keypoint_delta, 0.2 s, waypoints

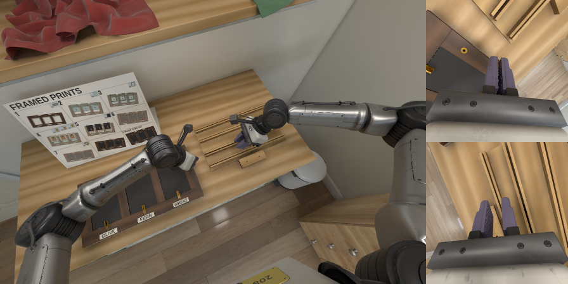R 105 578 254, -51 84 -21, -21 11 97, 17. L -78 592 185, 36 92 13, 81 -25 -53, 3. Base. Head -20 66. Camera 1521, 0 91 41, 100 0 0

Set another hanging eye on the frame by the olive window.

R534503535519514509528516510 L506508520448518479462509484 B500500500
